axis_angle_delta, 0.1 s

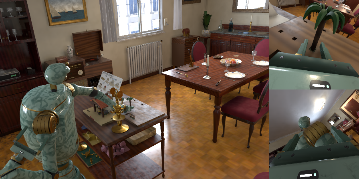R 47 -317 1196, 47 72 51, 84 -19 -51, 110. L 529 688 803, 53 77 -35, 83 -56 1, 42. Base. Camera 550 -1324 1814, 1 92 -38, 100 -4 -7

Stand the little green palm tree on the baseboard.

right rotation: 0.63 -0.78 -0.03 0.1
left position: 0.0 0.0 0.0; gripper: 0.2
base: 0.0 0.0 0.0
